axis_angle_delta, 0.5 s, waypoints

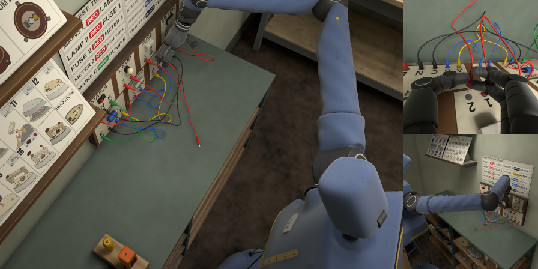R 789 -554 249, 26 28 -92, 5 95 30, 3, tips 0 -14 158, 15 10 160, -15 11 160. Base. Camera 353 367 1489, 12 -47 -87, -92 -37 7

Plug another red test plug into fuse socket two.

position: 0.8 0.2 -0.7; rotation: -0.18 -0.98 0.06 0.4; gripper: 0.0; thumb: 0.0 0.7 -0.4; index: 0.0 -0.6 -0.3; middle: 0.0 -0.6 -0.3
base: 0.0 0.0 0.0
